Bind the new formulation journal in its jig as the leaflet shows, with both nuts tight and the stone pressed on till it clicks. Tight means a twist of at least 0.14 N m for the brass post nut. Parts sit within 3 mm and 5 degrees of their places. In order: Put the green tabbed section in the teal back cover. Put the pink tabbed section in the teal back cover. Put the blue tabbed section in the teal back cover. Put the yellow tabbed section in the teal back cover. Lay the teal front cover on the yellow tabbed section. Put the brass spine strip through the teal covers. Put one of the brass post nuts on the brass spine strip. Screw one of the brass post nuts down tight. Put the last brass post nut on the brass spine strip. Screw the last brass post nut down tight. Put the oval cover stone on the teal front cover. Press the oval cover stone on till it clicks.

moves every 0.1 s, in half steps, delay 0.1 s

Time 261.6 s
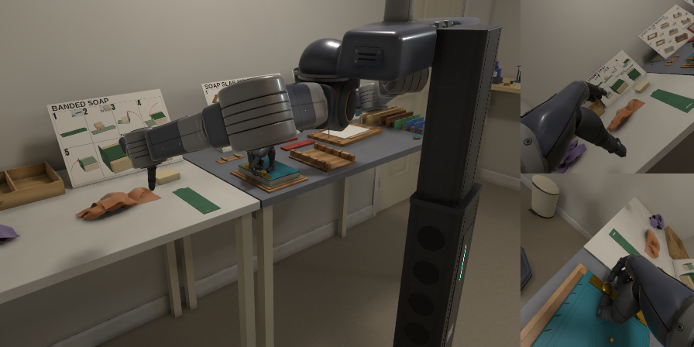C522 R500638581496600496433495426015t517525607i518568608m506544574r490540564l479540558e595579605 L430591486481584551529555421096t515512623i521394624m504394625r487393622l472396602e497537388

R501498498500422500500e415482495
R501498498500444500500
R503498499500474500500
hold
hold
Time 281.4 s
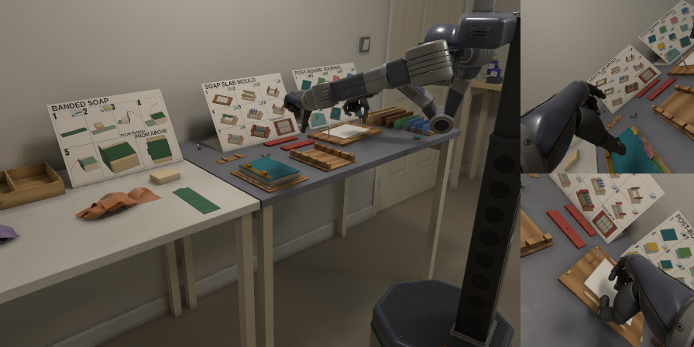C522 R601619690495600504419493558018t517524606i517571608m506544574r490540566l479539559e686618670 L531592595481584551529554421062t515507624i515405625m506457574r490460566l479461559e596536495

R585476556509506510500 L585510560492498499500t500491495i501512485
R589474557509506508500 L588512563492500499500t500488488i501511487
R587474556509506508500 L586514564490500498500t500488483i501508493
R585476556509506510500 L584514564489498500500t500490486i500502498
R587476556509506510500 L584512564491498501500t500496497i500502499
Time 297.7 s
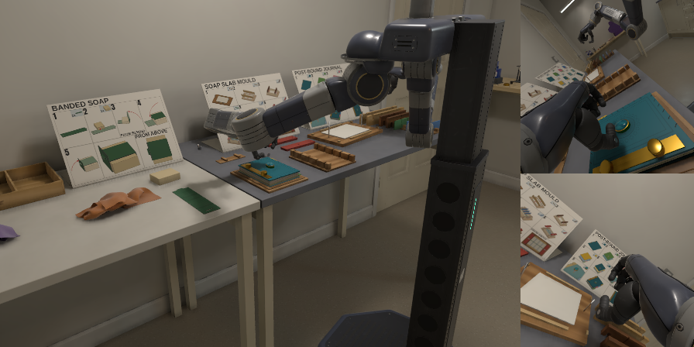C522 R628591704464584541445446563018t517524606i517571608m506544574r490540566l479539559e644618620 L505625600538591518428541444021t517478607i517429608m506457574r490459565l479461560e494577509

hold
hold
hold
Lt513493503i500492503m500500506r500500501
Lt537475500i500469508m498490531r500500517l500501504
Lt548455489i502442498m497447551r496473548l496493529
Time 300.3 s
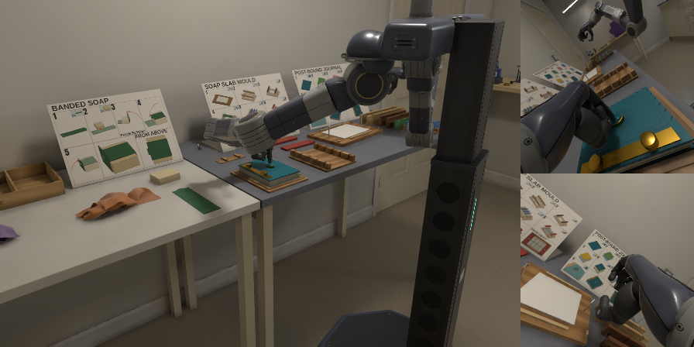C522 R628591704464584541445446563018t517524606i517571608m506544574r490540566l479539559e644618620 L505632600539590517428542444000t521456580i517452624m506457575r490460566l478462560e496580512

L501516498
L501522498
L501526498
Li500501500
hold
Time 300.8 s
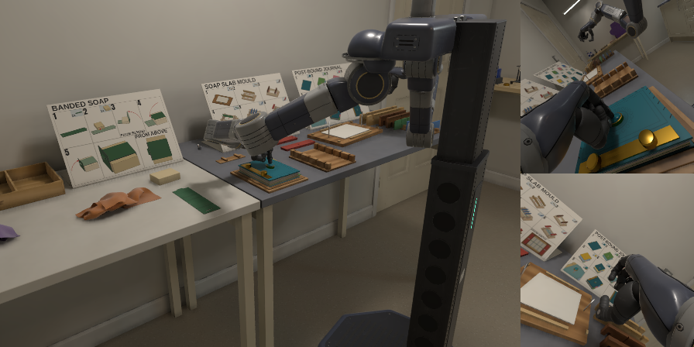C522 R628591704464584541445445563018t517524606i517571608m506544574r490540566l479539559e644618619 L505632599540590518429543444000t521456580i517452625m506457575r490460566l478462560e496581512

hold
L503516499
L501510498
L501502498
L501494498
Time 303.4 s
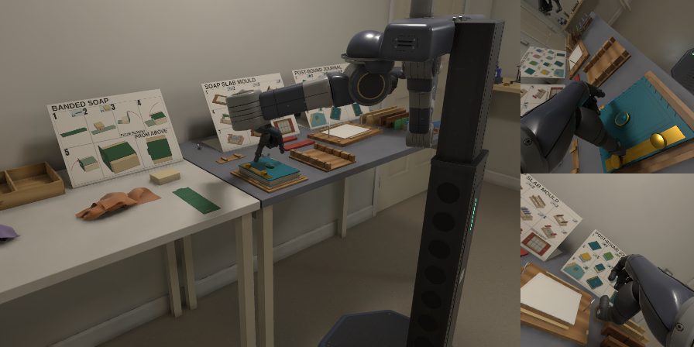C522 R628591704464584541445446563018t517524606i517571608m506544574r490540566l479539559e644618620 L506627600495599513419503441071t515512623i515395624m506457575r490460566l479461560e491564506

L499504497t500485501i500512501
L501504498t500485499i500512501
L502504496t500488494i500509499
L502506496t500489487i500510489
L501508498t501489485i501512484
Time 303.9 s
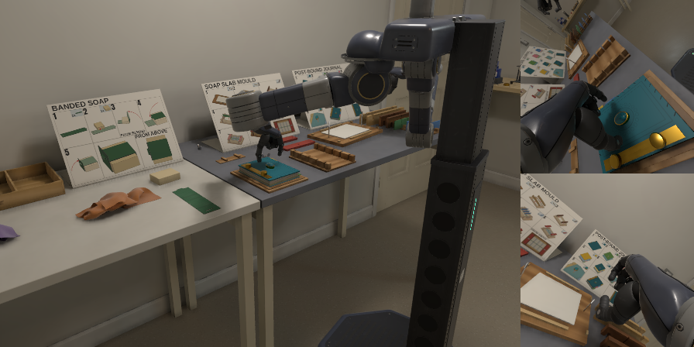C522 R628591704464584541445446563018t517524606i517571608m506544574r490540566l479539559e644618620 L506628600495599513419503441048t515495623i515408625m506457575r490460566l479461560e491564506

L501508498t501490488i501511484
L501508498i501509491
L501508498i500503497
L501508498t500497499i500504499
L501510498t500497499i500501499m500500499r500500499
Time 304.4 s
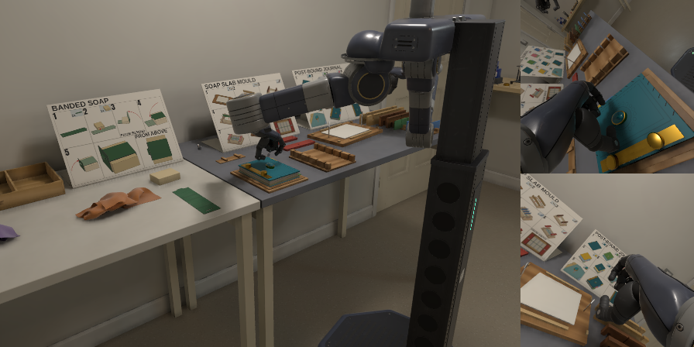C522 R628591704464584541445446563018t517524606i517571608m506544574r490540566l479539559e644618620 L506630600495599513419503441026t516482607i516425608m506457575r490460566l479461560e491566506

L501510498t500495499i500504499m500500497r500500497l500500497
L502510496t500501500i500501500m500500499r500500499l501500500
L502510496t500499500i500503500m500500499r500500499l500500499
L499512497t500502500i500501500m500500501r500500501l500500501
L501512498t500498500i500503500m500500499r500500499l500500499
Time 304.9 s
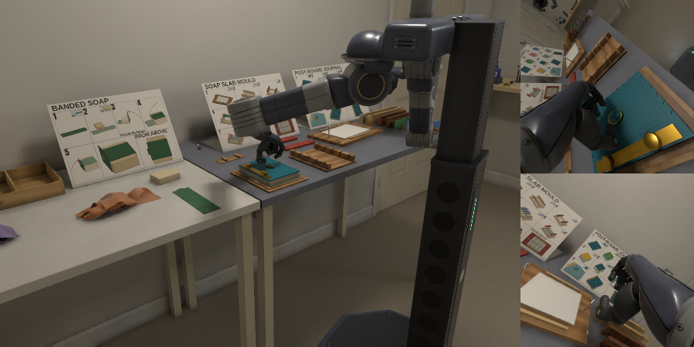C522 R628591704464584541445446563018t517524606i517571608m506544574r490540566l479539559e644618620 L506633600495599512419503441022t516480606i517428607m506457573r490460565l479461559e491568506

L501510498t501500500i500498500m500500501r500500501l500500501
L501510498
L501512498t500501500
L501514498
L501512498e500502504
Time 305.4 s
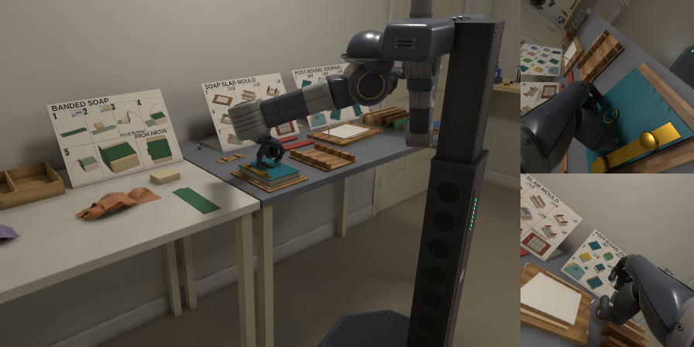C522 R628591704464584541445446563018t517524606i517571608m506544574r490540566l479539559e644618620 L506637600495599513419503441022t517479606i517427607m506457574r490460566l478461559e492570506

L501512498e500500504
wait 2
Li500500501
hold
Lt501496501i500504501
Li500505500
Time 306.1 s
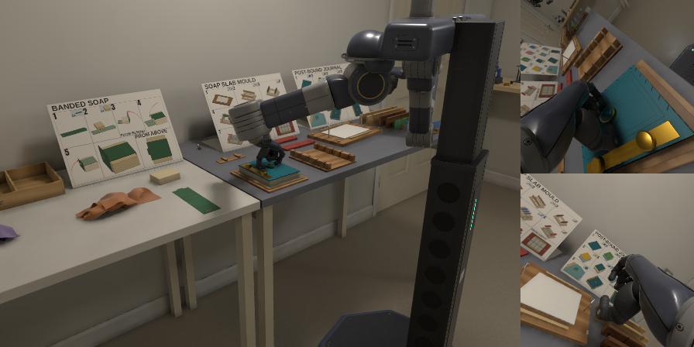C522 R628591704464584541445446563018t517524606i517571608m506544574r490540566l479539559e644618620 L506639600495599513419503441023t516479606i517427607m506457574r490460566l478461559e492570507

Lt501495500
Li501505500
Li501505500
Lt500498500
Lt500498500i500504500
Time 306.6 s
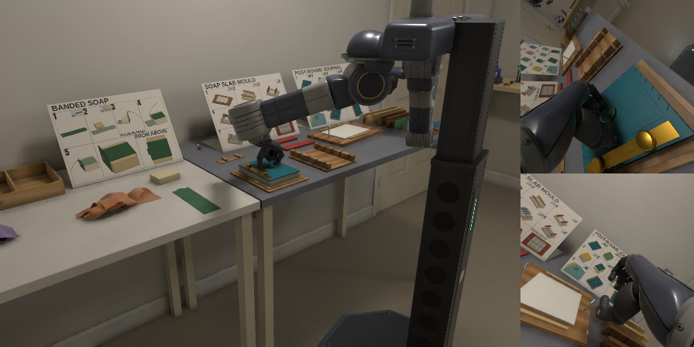C522 R628591704464584541445446563018t517524606i517571608m506544574r490540566l479539559e644618620 L506639600495599513419503441014t517475606i518434607m506457574r490460566l478461559e492570507

Li499500500
Lt500499500i500501500
Lt501498499i501503499m500500497r500500497l501500497
hold
L502500496t501497499i501505499m500500497r500500497
L502496496m500500497r500500497l501499498
hold
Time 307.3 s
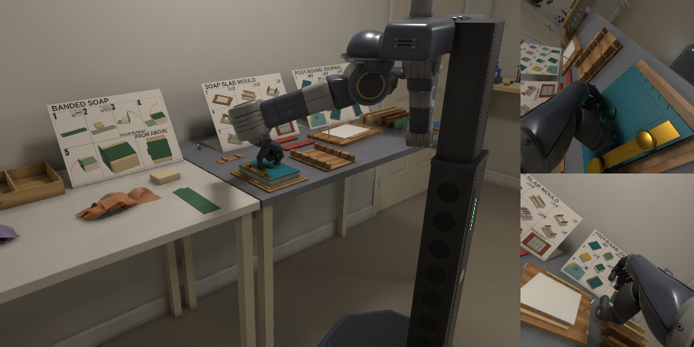C522 R628591704464584541445446563018t517524606i517571608m506544574r490540566l479539559e644618620 L506639600495599513419503441011t517473606i518436607m506457571r490460563l479461557e492570507

Lt500498499m500500497r500500497l500500498
Lm500500497r500500497l500500498
hold
Li500503499
Lt500499500i500501500m500500501r500500501
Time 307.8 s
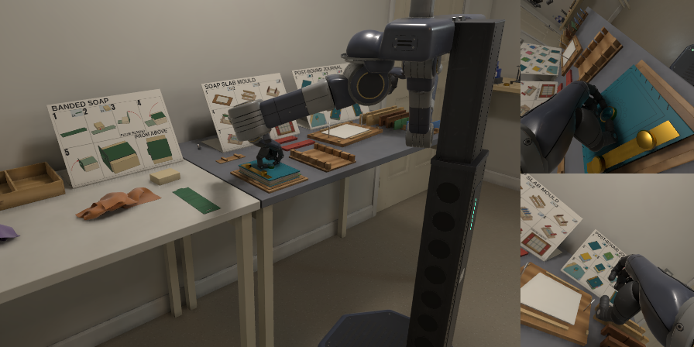C522 R628591704464584541445446563018t517524606i517571608m506544574r490540566l479539559e644618620 L506639600495599513419503441011t517472607i518435608m506457567r490460559l479460554e492570507

Lt500501500i500499500l500500501
Lt500503500i500498500
Lt500504500i500497500
Lt500505500i500496499
Lt499505500i499494500m500500503r500500502l500500502
Lt499503500m500500505r500499503l500500503
Li499497500m500500505r500500504
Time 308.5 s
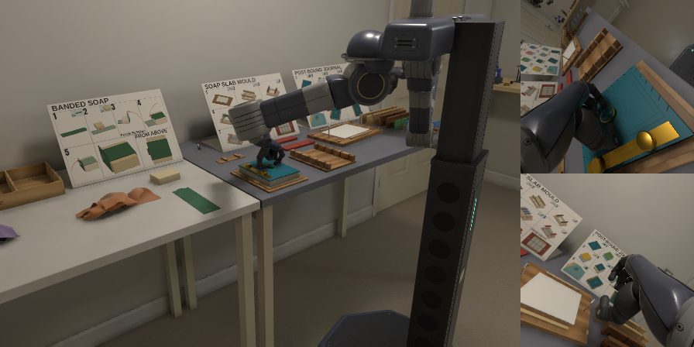C522 R628591704464584541445446563018t517524606i517571608m506544574r490540566l479539559e644618620 L506639600495599513419503441021t517479607i517429608m506457569r490460561l478460555e492570507

Lm500500504r500499503
L501494498r500500502l500500502
L501476498r500500502
L500456496
L493438486l501501501e493466482
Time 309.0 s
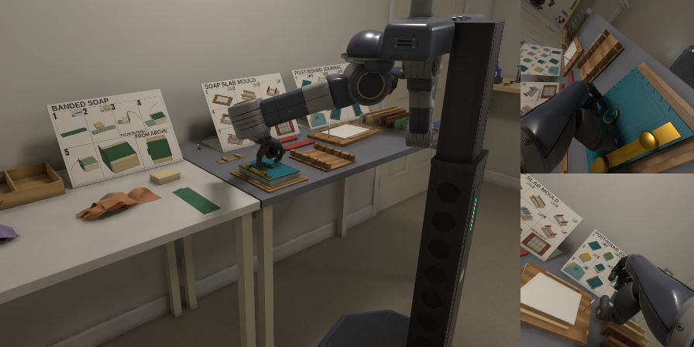C522 R628591704464584541445446563018t517524606i517571608m506544574r490540566l479539559e644618620 L506635600495599513419503441022t516479607i517428608m506457574r490459565l478460559e492569507

L486430472e493458471
L474438454
L464450438
L459462429e509484445
L461468430e512480444
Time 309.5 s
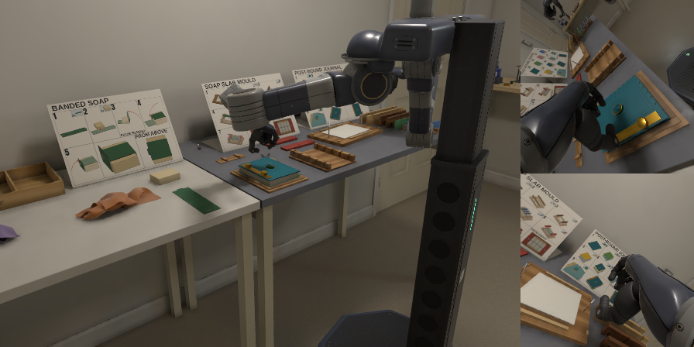C522 R628591704464584541445446563018t517524606i517571608m506544574r490540566l479539559e644618620 L499619589494599513419503441022t516479607i517428608m506457574r490460566l479461559e491561496

L467474440
L475480456
L486490476
hold
hold
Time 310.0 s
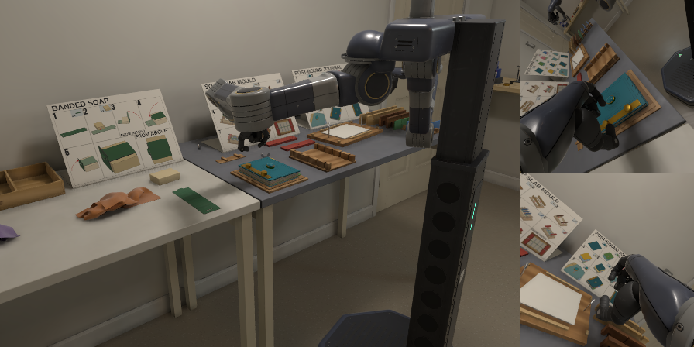C522 R628591704464584541445446563018t517524606i517571608m506544574r490540566l479539559e644618620 L492614577495599513419503441022t516479607i517428608m506457574r490460566l479461559e494558485

hold
hold
hold
hold
hold
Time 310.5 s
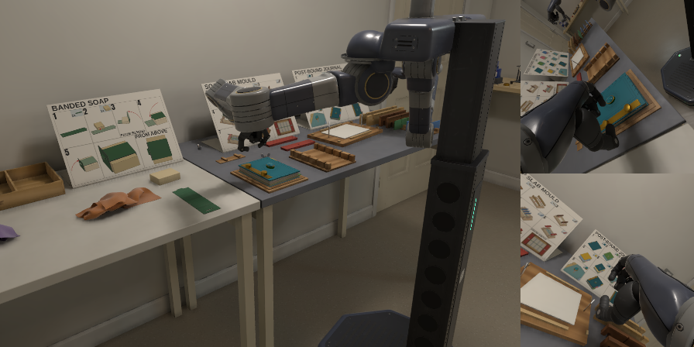C522 R628591704464584541445446563018t517524606i517571608m506544574r490540566l479539559e644618620 L492614577495599513419503441022t516479607i517428608m506457574r490460566l479461559e494558485

hold
hold
hold
hold
hold
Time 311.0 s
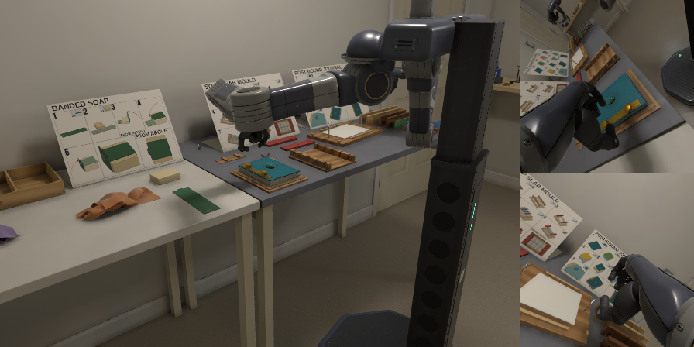C522 R628591704464584541445446563018t517524606i517571608m506544574r490540566l479539559e644618620 L492614577495599513419503441022t516479607i517428608m506457574r490460566l479461559e494558486

done
